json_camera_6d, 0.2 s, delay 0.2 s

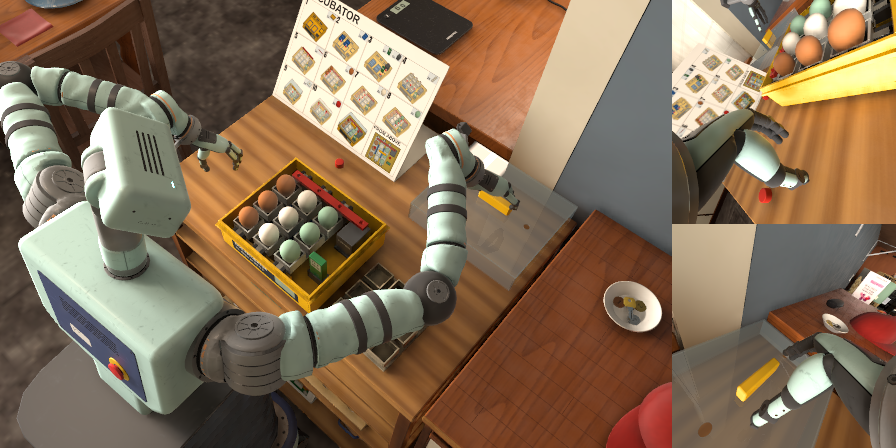R 330 -65 1280, 17 23 96, 88 40 -25, 81, tips 12 -10 103, 17 86 105, 3 89 105. L -264 -132 1388, 0 54 84, -99 11 -8, 51, tips 13 -7 104, 18 -71 106, 3 -71 105. Base. Camera 1999, 0 -55 -84
{"right": {"position": [0.330, -0.065, 1.280], "rotation": [0.443, -0.886, 0.135, 0.881, 0.402, -0.249], "gripper": 0.081, "thumb": [0.012, -0.010, 0.103], "index": [0.017, 0.086, 0.105], "middle": [0.003, 0.089, 0.105]}, "left": {"position": [-0.264, -0.132, 1.388], "rotation": [0.134, 0.832, -0.538, -0.991, 0.111, -0.075], "gripper": 0.051, "thumb": [0.013, -0.007, 0.104], "index": [0.018, -0.071, 0.106], "middle": [0.003, -0.071, 0.105]}, "base": [0.000, 0.000, 0.000]}

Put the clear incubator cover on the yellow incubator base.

{"right": {"position": [0.354, -0.076, 1.288], "rotation": [0.612, -0.791, -0.004, 0.734, 0.570, -0.369], "gripper": 0.081, "thumb": [0.012, -0.010, 0.103], "index": [0.018, 0.089, 0.104], "middle": [0.003, 0.090, 0.105]}, "left": {"position": [-0.264, -0.132, 1.389], "rotation": [0.134, 0.832, -0.539, -0.991, 0.111, -0.075], "gripper": 0.052, "thumb": [0.013, -0.007, 0.104], "index": [0.018, -0.071, 0.106], "middle": [0.004, -0.071, 0.105]}, "base": [0.000, 0.000, 0.000]}
